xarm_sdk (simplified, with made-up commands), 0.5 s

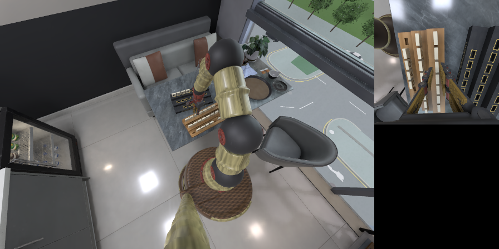R 531 -74 125, -1 0 -100, 98 20 -1, 19. Base. Camera 37 171 1017, 41 -14 -90, -31 -95 0
arm.set_servo_cartesian([530.8, -73.8, 125.0, -179.6, 0.1, 101.4])
arm.set_gripper_position(123)
base.move(0.0, 0.0, 0.0)

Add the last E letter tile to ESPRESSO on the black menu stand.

arm.set_servo_cartesian([531.8, -74.1, 82.4, -179.6, -0.4, 101.4])
arm.set_gripper_position(59)
